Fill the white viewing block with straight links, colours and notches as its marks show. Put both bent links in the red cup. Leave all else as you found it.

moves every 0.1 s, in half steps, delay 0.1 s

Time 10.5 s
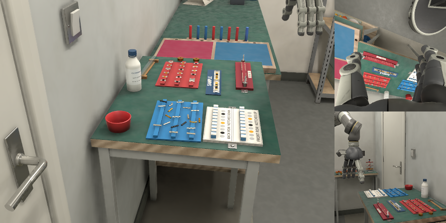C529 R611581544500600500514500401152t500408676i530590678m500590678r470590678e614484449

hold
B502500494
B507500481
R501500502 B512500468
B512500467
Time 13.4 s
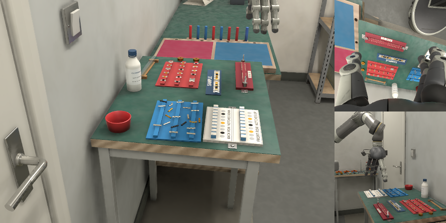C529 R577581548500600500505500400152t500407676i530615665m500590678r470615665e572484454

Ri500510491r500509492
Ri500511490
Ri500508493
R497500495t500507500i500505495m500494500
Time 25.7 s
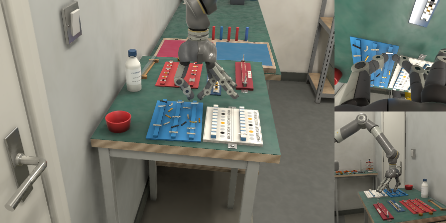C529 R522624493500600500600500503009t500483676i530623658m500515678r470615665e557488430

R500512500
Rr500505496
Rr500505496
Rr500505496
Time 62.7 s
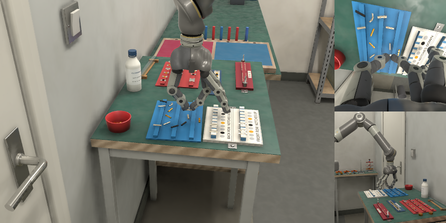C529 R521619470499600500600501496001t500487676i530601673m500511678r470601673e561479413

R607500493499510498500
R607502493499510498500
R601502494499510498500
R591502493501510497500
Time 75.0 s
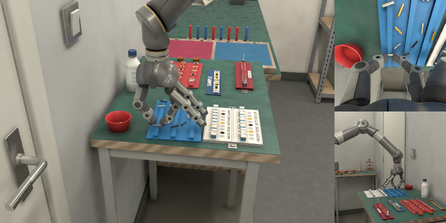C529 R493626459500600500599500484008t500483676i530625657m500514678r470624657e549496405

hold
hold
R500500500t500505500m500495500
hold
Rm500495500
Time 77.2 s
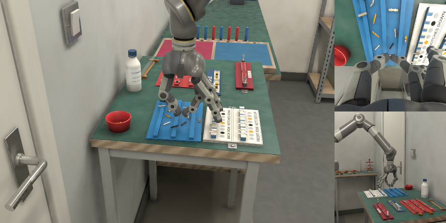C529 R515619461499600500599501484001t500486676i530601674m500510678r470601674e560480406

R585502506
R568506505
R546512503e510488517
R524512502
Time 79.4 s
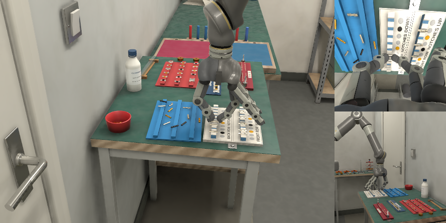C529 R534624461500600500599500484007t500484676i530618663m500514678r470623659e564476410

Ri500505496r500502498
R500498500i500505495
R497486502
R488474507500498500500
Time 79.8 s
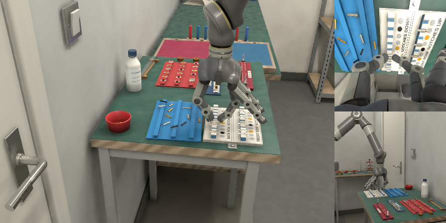C529 R534623461500600500599500484008t500483676i530623658m500515678r470624657e564475410

R466474525500492500500
R444484542500486500500
R426494555500482500500
R418498557500480500500
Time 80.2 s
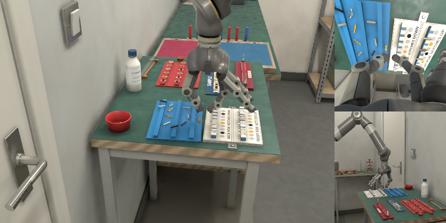C529 R522619470500600500600500494008t500483676i530624657m500515678r470625657e561479413

R416500558500480500500
R417500560501482502500
R422500557501482502500
R431500549501484502500
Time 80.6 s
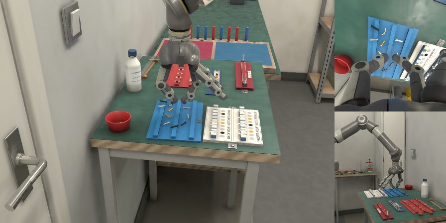C529 R504619482501600500600499508008t500483676i530624657m500515678r470625657e553491421

R447502536501488502500
R464502526499494503500
R484500512
R496500505
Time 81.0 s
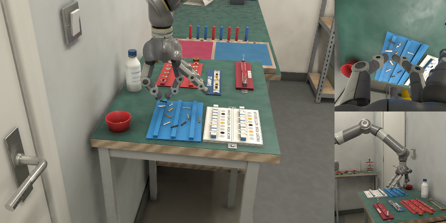C529 R496620488501600500599500514008t500483676i530624657m500515678r470625657e551497426

hold
hold
R500512500
R500524500500498500500
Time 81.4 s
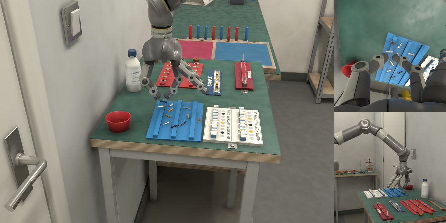C529 R496621488500600500599500514008t500483676i530624657m500515678r470625657e551498426

R500526500
R500522500
R500514500
R500508500
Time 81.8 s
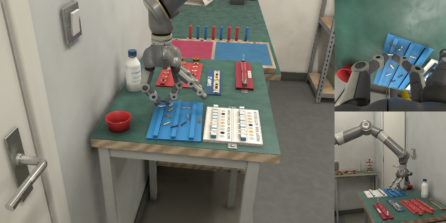C529 R496625488500600500599500515008t500483676i530624657m500515678r470625657e549500427

R500504500
hold
hold
Rt500504500m500496500
Rt500505500
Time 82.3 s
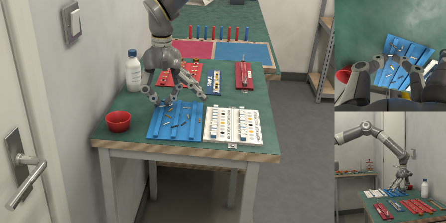C529 R496626488500600500599500515007t500484676i530624657m500514678r470625657e549501427

Rm500496500
Rt500505500m500495500
Rt500504500
Rt500502499i500499501m500496498r500499501
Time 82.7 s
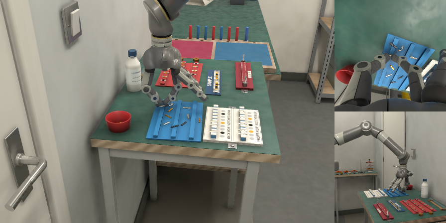C529 R496626488500600500599500515000t500487676i530624657m500511679r470625657e549501427

Rt500504497i500495504m500493496r500493506
Ri500493506
Ri500492506r500492506
R502498499t500505498i500492506r500492506
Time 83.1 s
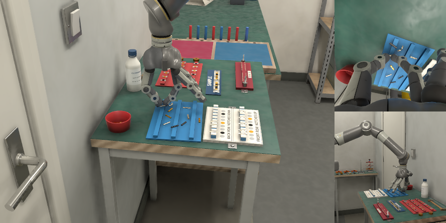C529 R496626488500600500599500515001t500487676i530618662m500511678r470618663e549501427

R502484499i500492506r500492506
R507470496500502500500i500492505r500492505
R531468486500508500500i500492505r500492505
R558474476500514500500i500492505r500493504
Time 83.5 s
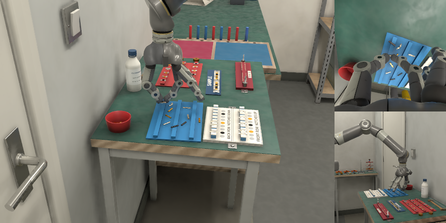C529 R499621487500600500599500512001t500487676i530608669m500511678r470608670e551496425

R578484466500518500500r500493504
R589494462502520499500i500494503r500494503
R592500460501520497500e534448475
R591500461499520498500e536452482
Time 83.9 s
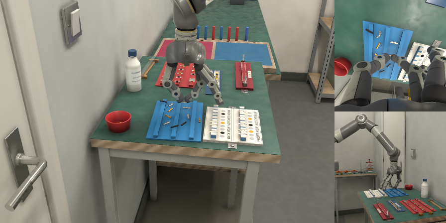C529 R517619479500600501600500497001t500487676i530601673m500511678r470601673e558483419

R584502465499518498500
R574504468499516498500
R556510477499512498500
R536514486499506498500
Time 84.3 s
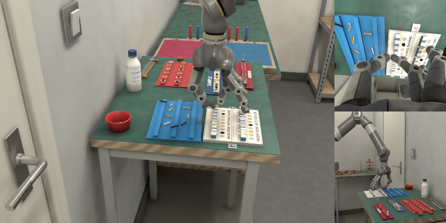C529 R533620472499600500599501485001t500487676i530600673m500511678r470600674e564476416

R515510494
hold
hold
hold
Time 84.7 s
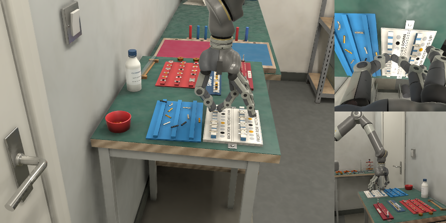C529 R535622471500600500599500485001t500487676i530600673m500511678r470600674e564476416

R500508496
R499514491
R500514493
R501508497
R500504500
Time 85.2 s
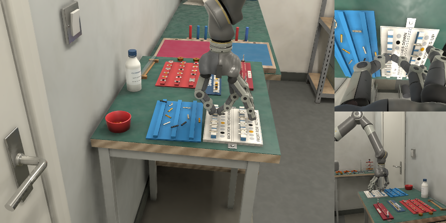C529 R535624470500600500599500485001t500487676i530600673m500511678r470600674e563477416

hold
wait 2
Rt500504498i500502499m500494497r500502499
Rt500501499i500512494m500498498r500512493
Rt500498500i500517489m500502500r500516490
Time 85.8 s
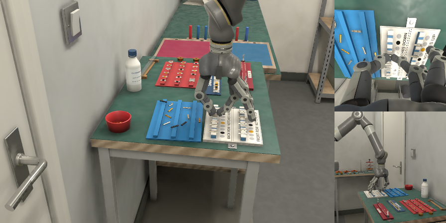C529 R535624470500600500599500485001t500487676i530601673m500511678r470601673e563477416

Rt500497500i500520486m500503500r500516489
Rt500497500m500504501r500514490
Rr500510492
Ri500504497m500501500
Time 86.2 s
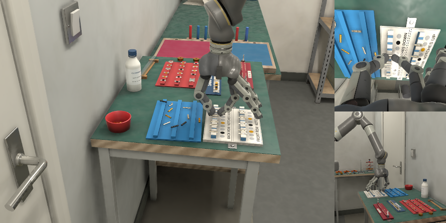C529 R535624470500600500599500485006t500484676i530622659m500514678r470622660e563477416

hold
R497492499r500504496
R494478497500498500500r500505496
R479472491500488500500
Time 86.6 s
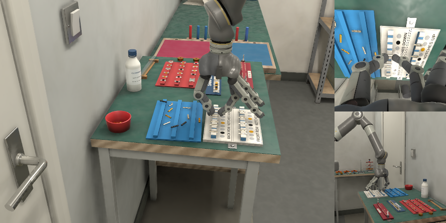C529 R535623470500600500599500485007t500484676i530625656m500514678r470621660e564476415

R460478484500474500500r500503497
R447490480500466500500
R444498479500464500500
R445500477500464500500
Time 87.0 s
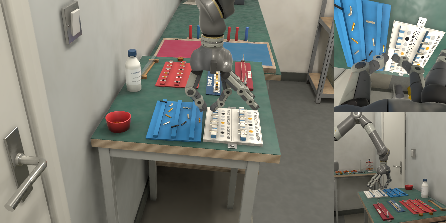C529 R526619467500600500600500505007t500484676i530625657m500514678r470625657e563477413

R445498477501464502500
R445500477501464502500
R445500477500464500500
R447502480500468500500
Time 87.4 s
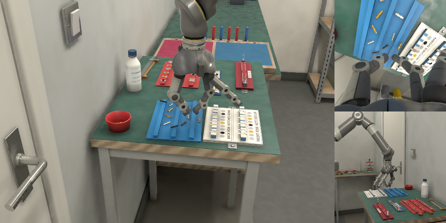C529 R514619461500600500595500532007t500484676i530625657m500514678r470625657e561480411

R455502482500474500500
R471502489500484500500
R485500495
hold
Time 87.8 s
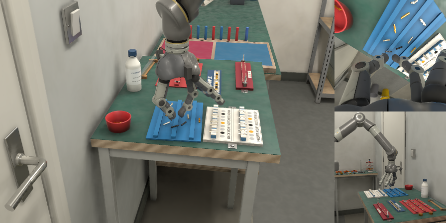C529 R505620458501600500588499547007t500484676i530625657m500514678r470625657e558482411

hold
hold
R503512501
R503524501
R501526502
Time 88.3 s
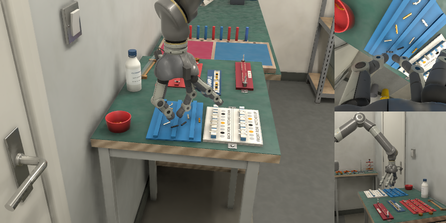C529 R505621458500600500588500547007t500484676i530625657m500514678r470625657e558484411

R500522500
R500514500
R500508500
R500504500
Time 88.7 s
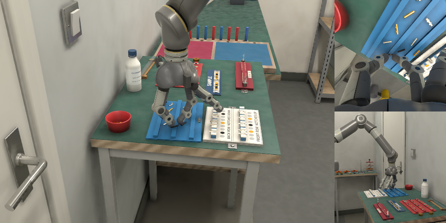C529 R505626458500600500588500547007t500484676i530625657m500514678r470625657e556486412

hold
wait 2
Rt500504500m500496500
hold
Rt500504500m500496500
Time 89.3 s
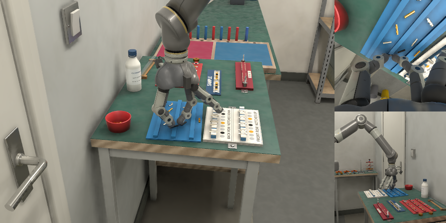C529 R505626458500600500588500547004t500485676i530625657m500513678r470625657e556486412

Rt500504500m500496500
Rt500499500m500499500
Rt500502499i500498502m500495498r500497503
Rt500504498i500494505m500493497r500493506
Ri500491508m500493497r500493506
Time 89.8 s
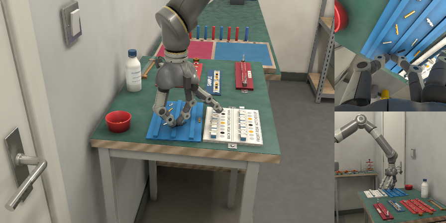C529 R505626458500600500588500547001t500486676i530624658m500511678r470624658e556486412

Ri500492507r500492506
R500492500i500492506r500492506
R502478499r500492506
R517468502500506500500r500492505
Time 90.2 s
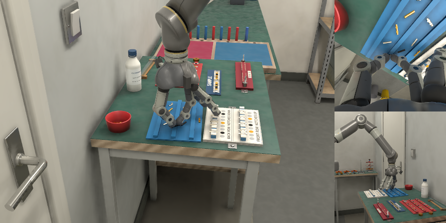C529 R505625458500600500588500547001t500486676i530612667m500510678r470614666e557484411

R545470506500518500500i500501499r500492505
R570480508500528500500
R582490510500532500500r500494504e534462506
R588496511500534500500e531464510
